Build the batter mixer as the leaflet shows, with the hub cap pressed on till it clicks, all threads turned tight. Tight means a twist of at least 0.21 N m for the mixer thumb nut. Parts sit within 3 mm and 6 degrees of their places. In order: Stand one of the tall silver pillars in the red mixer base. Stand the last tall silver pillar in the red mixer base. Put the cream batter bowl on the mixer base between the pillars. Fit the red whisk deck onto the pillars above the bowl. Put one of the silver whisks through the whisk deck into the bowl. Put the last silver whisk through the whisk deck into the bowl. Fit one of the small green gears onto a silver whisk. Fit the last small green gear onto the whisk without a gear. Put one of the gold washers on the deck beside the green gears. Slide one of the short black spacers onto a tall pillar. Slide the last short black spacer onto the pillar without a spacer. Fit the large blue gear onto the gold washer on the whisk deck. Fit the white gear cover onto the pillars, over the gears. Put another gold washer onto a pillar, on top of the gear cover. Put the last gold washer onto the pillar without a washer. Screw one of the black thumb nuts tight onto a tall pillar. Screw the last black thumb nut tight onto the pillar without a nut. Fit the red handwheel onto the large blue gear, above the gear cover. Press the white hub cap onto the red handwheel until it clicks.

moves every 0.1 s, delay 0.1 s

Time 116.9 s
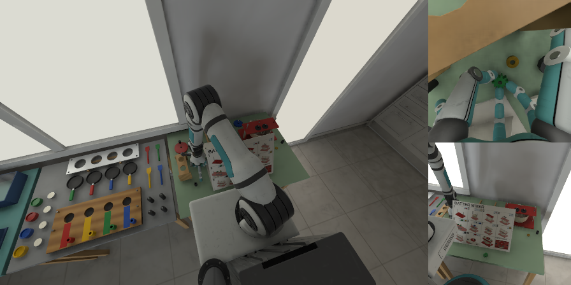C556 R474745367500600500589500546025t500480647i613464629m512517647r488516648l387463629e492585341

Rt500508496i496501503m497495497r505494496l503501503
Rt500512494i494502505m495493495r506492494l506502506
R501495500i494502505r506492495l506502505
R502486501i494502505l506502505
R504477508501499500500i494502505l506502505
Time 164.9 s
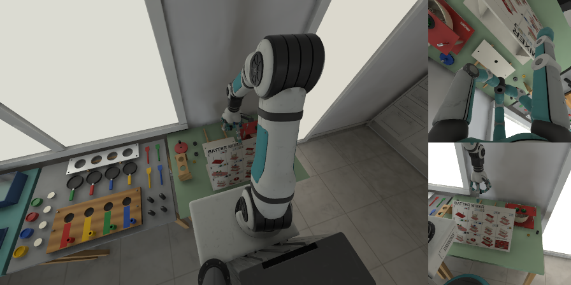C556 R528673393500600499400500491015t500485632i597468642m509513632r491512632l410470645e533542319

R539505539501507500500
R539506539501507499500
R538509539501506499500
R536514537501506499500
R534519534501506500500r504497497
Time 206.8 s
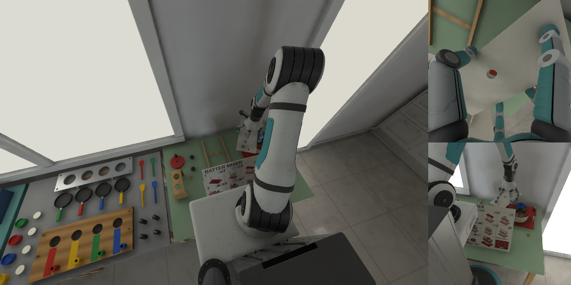C556 R558694395500600500596500471118t500427647i600467639m537552647r462552647l402467640e547552331

R515494505500518500500
R515494505500519500500
R516494505500519500500
R516495505500518500500m499478498r501478498
R515495504500518500500
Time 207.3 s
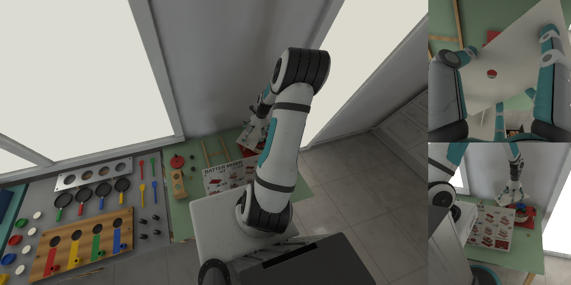C556 R566692398500600500580500440118t500427647i600467639m537552647r462552647l402467640e550554332

R515495505500519500500
R515496505500519500500
R515498505501518500500
R515500504501518500500m500478498r500478498
R515501504500519499500
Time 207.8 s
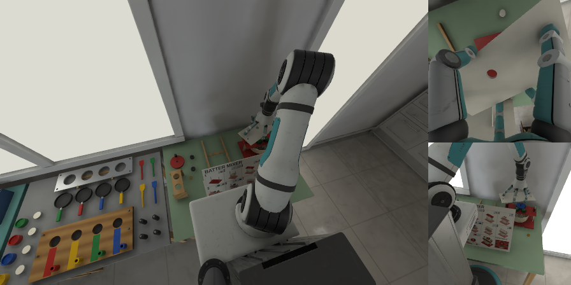C556 R574691401499600500555500416118t500427647i600467639m537552647r462552647l402467640e554555332

R515504504500518499500
R514509504500516500500
R511514503500513500500
R506519502500508500500
R502517500501504500500m501478498
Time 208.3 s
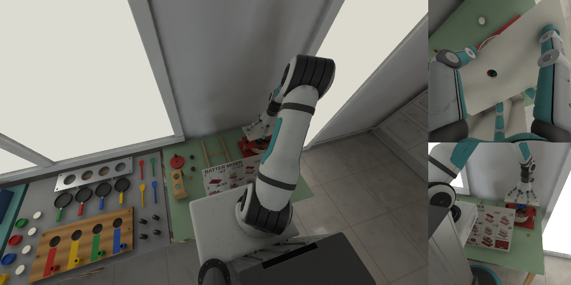C556 R581696403500600499528499404118t500427647i600467639m537552647r462552647l402467640e558561337

R501508499
R500500499
R500499499500500500500
Rm502478498r499478498
hold
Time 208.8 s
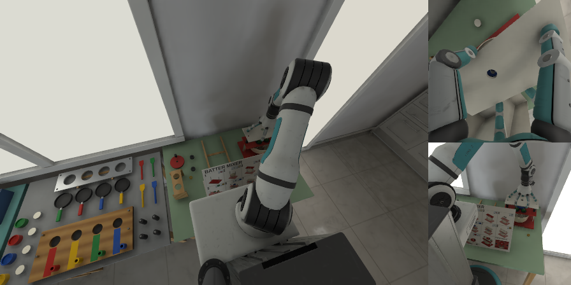C556 R581700404500600500526500404118t500427647i600467639m538552647r462552647l402467640e559563338

hold
R499498498
hold
R499500498
R500503497
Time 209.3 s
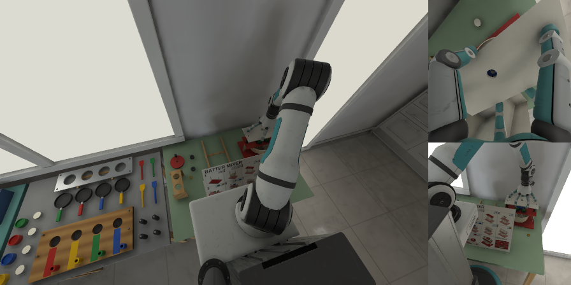C556 R581700403500600500526500404119t500427647i600467639m538552647r462552647l402467640e558563338

R499504496
R499504497
R499504498
R500504498r498478497
R500504499
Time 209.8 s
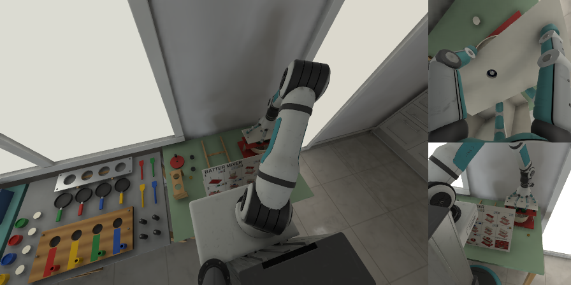C556 R581704402500600500526500404119t500427647i600467639m538552647r462552647l402467640e559564339

R500504499
R500504499
R500504499
R500504499
R500504499
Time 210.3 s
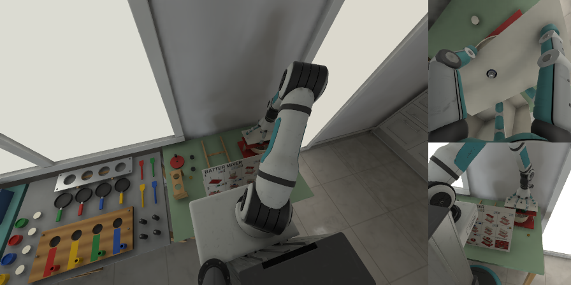C556 R581707402500600500526500404119t500427647i600467639m538552647r462551647l402467640e559566340

R500504499
R500504499m503478498l506503504
R499504499
R499504499
hold
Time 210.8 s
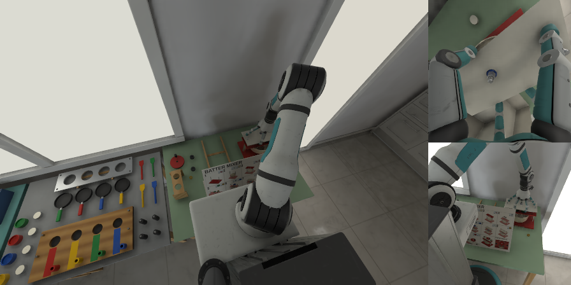C556 R581709403500600500526500404119t500427647i600467639m538552647r462551647l402467640e560568341

R500498498
hold
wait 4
Rt500522500i496502503m498485499r502485499l504502503
Rt500507501i499501501m500495500r500495500l502501501
Rt500499500i499500500m501500500r499500500l501500500
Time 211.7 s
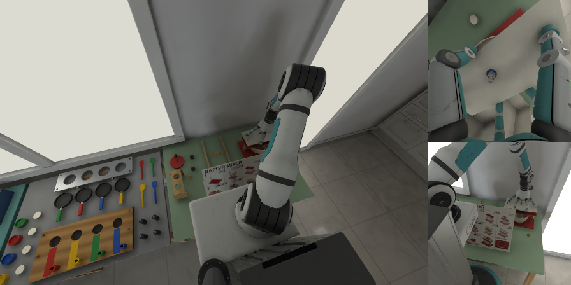C556 R581709402500600500526500404119t500426647i600467639m538552647r462552647l402467640e560568341

Ri499500500m501500500r499500500l501500500
Ri500501500m501501500r499501500l500501500
Rt500500499m502501500r498501500
Rt500498500m503502500r497502500
R500498499t500496500i504499497m506506500r494507500l495499497
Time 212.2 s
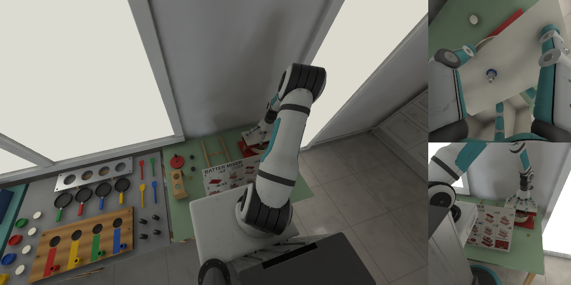C556 R581709403500600500526500404124t500424646i600467639m540554647r460554647l402467640e560568341

R500493499t500496501i508497494m506508500r494509500l491497494
R500487499t500499501i510497493r496507500l490497493
R500479499t500502500i508497493l491497493
R500473499i505499496l494498495
R499474498i503499497l496499496
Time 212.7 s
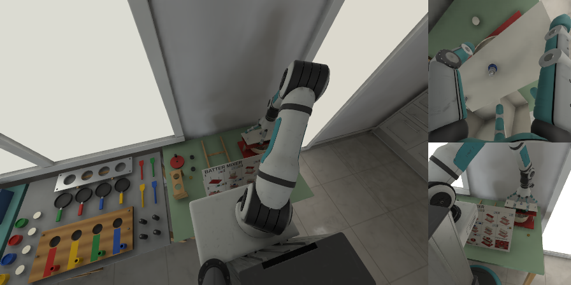C556 R581701403500600500526500404138t500422647i609464633m545561647r455562647l390464631e558563338

R499480498t500501500
R500488499i503499497l498500498
R500495500i503499497l496499496
R500498500l496499496
hold
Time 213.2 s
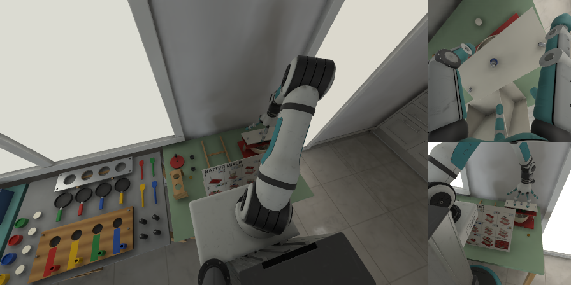C556 R581696403500600500526500404137t500423647i611464631m545561647r455562647l390464632e558560335

Rl496499496
Rl496499496
hold
hold
hold
R499499498
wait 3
Rt500505502i499501501m498499501r501498501l499500500
Rt500528508i480508515m493491505r507491505l513506511
Rt500555506i448520525m480474509r522473508l549520525
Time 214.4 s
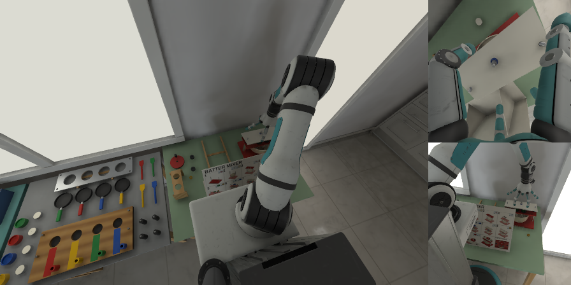C556 R581696402500600500526500404134t500426648i609465632m545561648r455561647l390464632e557560335

Rt500575494i429527522m475467508r530464507l573530523
Rt500574478i437524511m476468504r523472504l569528514
Ri458515501m486482500l545518502
Rt500525484m495493500r505494500l522508498
Rt500508494i491503498m499498499r502497499
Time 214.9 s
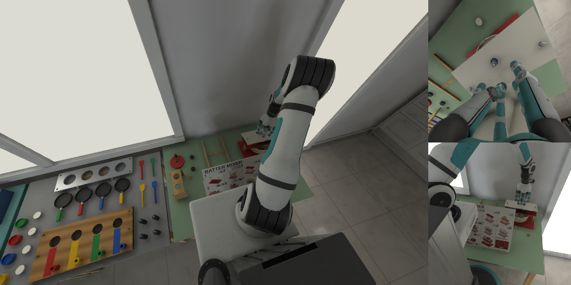C556 R581696402500600500526500404040t500520635i532494656m518526656r483527656l467496657e558560335

Rt500496503i491501492m495493492r504494492l512501491
Rt500490508i493499476m495493477r503492476l508497476
Rt500480513i498497460m498497460r501494460l501494459
Rt500482511i503496461m503503464r496502461l493493465
Rt500487507i508496476r498505477l491495479
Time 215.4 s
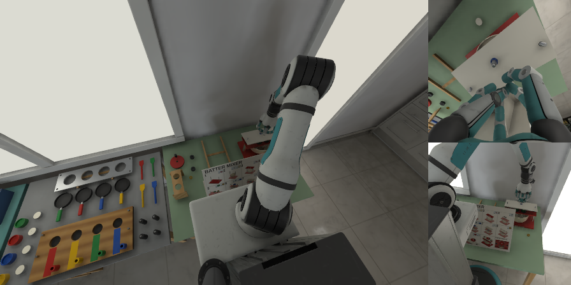C556 R581696402500600500526500404020t500513640i518495625m513516628r487516627l483496624e558560335

Ri507497491m503505488r497506490
Rt500497501i505498497r498503497l496499497
Ri502499499l498499496
R498495498t500497502
R496487497500499500500
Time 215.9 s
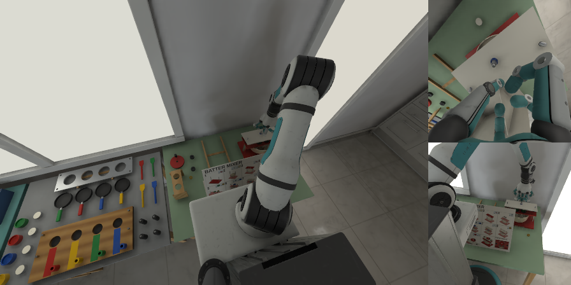C556 R580695402500600500526500404021t500501646i525491608m516522609r484521609l475492609e557559335

R487485493500496501500
R476491487500491503500
R465501482499487505500
R457510478499485506500
R453515476499484506500
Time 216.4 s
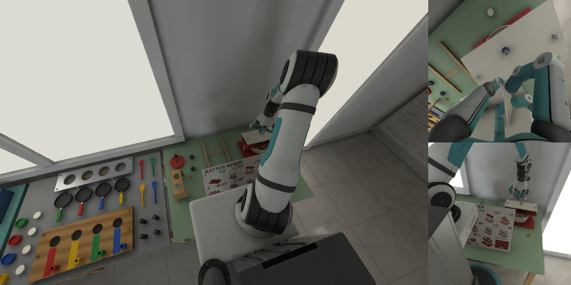C556 R569692397495600499540501408020t500500647i525491608m516522609r484522609l474491608e552554332

R452517476498483506500
R452516476498483506500
R452516476498483506500
R453516476498483507500
R453517476498483507500
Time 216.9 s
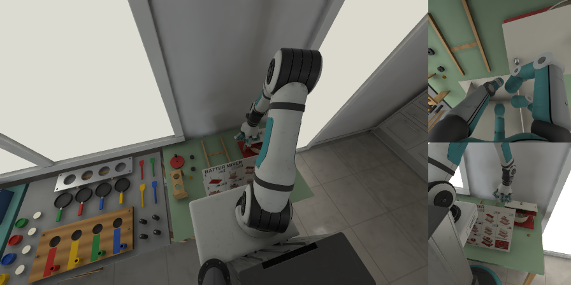C556 R543701384486599493566504425020t500500647i525491608m516522609r484522609l474491608e543555334

R453517476498483506500
R453517477497483506500
R453517477497483506500
R453517477497484506500
R452516476496484506500
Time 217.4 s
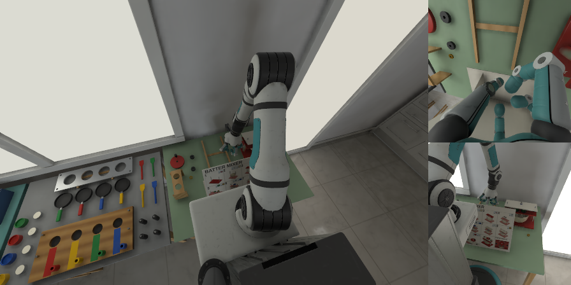C556 R517711372480596482586509449020t500500647i525491608m516522609r484522609l474491608e531560339

R452516476496483505500
R453516477496483505500
R453516477496483505500
R453517477495483505500
R453517477495484504500
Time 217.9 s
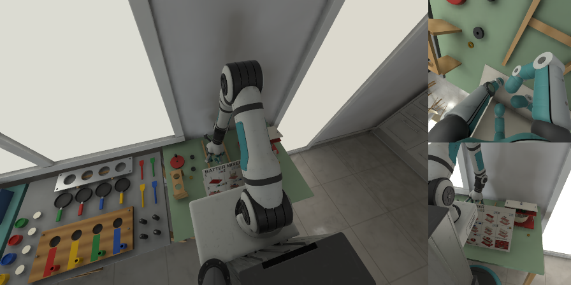C556 R491720360480593468596513477020t500500647i525491608m516522609r484522609l474491608e513569343

R453517477495484504500
R453516477495484504500
R457518479495485504500
R463521482496487503500
R475524487497491502500
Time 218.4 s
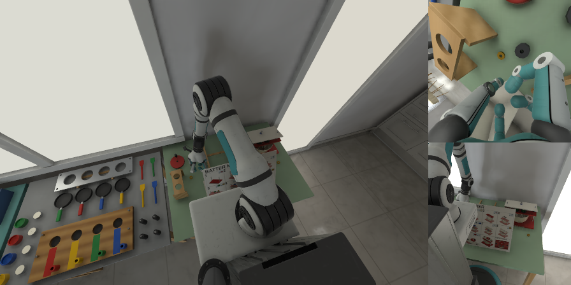C556 R467730348486588454598518505020t500500647i525491608m516522609r484522609l474491608e494582342

R487524493498495502500
R496518498
R500509500
hold
hold
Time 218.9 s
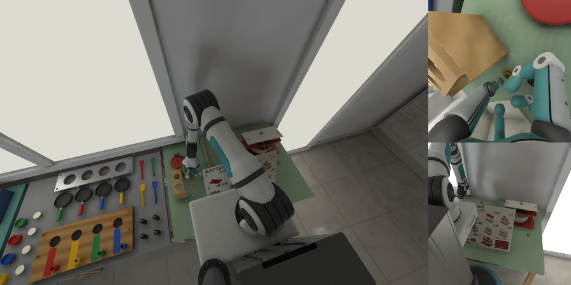C556 R461739345488586451597520511020t500500647i525491608m516522609r484522609l474491608e490591343

hold
hold
hold
R502499500
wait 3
R502500499
R502502500
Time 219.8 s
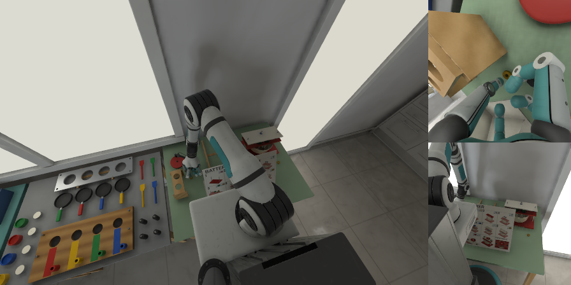C556 R462739345487587451597520511020t500500647i525491608m516522609r484522609l474491608e491591343

R502504500
R502505500
R502505500
R503505500
R502504500
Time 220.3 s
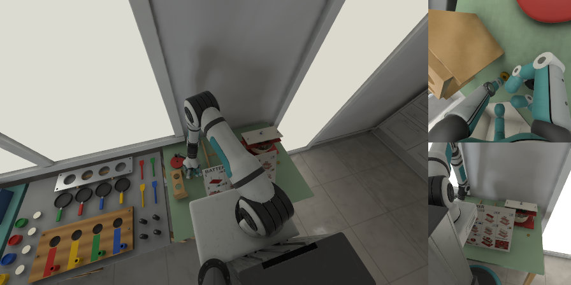C556 R462742346487587451597520511020t500500647i525491608m516522609r484522609l474491608e491593344

R501504500
R501505499
R501505499
R501505499
R501499499
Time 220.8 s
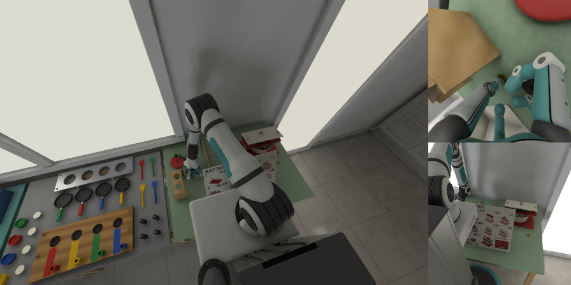C556 R462745346487586451597520511020t500501647i525491608m516522609r484522609l474491608e490596345

hold
hold
hold
hold
hold
R503499500501497501500t500499500
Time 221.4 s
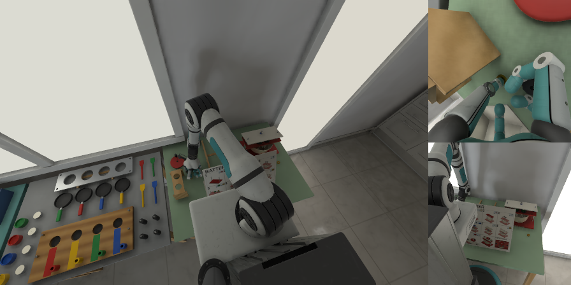C556 R462745346487587451597520511020t500500647i525491608m516522609r484522609l474491608e490595344

R505500501501494503500
R508500501502490505500
R510500501502487508500
R512500501502484509500
R513500501502483509500t500501500
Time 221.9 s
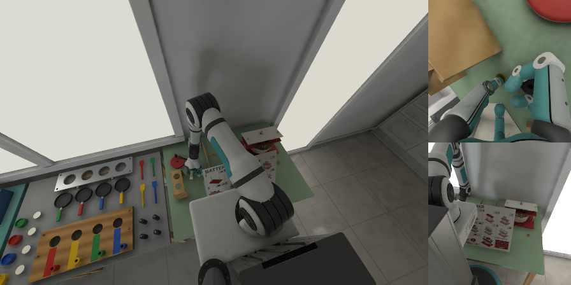C556 R465745346487587452592528527021t500499647i525491608m516522609r484522609l474491608e493595346

R512499501502483509500
R512499502502484509500t500502499
R512500503503485509500
R512500505502486508500
R509500508501491505500
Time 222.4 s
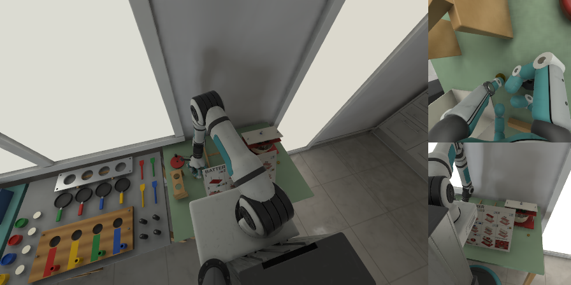C556 R471745348487587452574540554020t500500647i525491608m516522609r484522609l474491608e496595348

R506500511
R504499508501499500500t500502499
R502499503
hold
hold
